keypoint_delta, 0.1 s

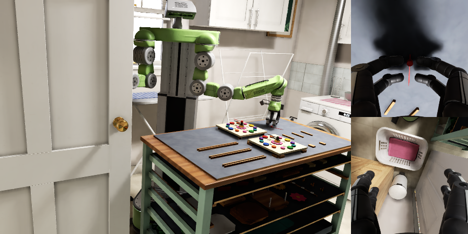R -428 442 1574, 0 100 0, 72 0 -69, 126, tips 18 -74 147, 18 74 147, -18 74 147, -18 -74 147. L 612 496 1697, 0 100 0, 52 0 85, 20, tips 18 18 130, 18 -18 131, -18 -18 131, -18 18 131. Base. Camera 522, 2 27 96, 100 -6 0

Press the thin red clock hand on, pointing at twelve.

R500500500500500500500500500t500500500i500500500m500500500r500500500 L501514500498499496502500504t500500500i500500500m500500500r500500500 B500500500
